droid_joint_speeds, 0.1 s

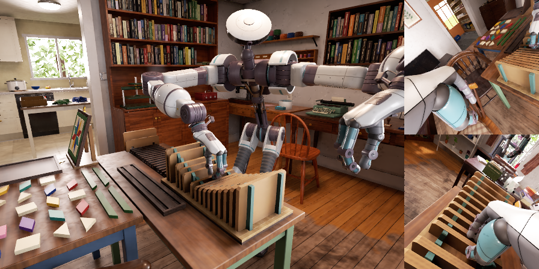R joints 113 23 -101 95 84 -42 -1, 696 148 96, 1 -3 -100, 27 96 -3, 18, tips 19 40 153, 30 78 154, 5 78 154. L joints 109 66 -71 63 108 -72 -47, 805 616 280, 0 0 -100, -76 65 0, 17, tips 19 -40 153, 30 -78 155, 6 -78 155. Torso joints 427. Base. Camera 1430 637 487, -77 -58 -26, -59 80 -1

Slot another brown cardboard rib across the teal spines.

[0.09, 0.03, 0.07, 0.07, 0.07, -0.10, 0.02, 0.85, 0.000, 0.000, 0.000, 0.000, 0.000, 0.000, 0.000, 0.000, 0.000, 0.00, 0.01, 0.00, 0.01, 0.00, 0.00, 0.01, 0.85, 0.000, 0.000, 0.000, 0.000, 0.000, 0.000, 0.000, 0.000, 0.000, 0.000, 0.000, 0.000, 0.00]
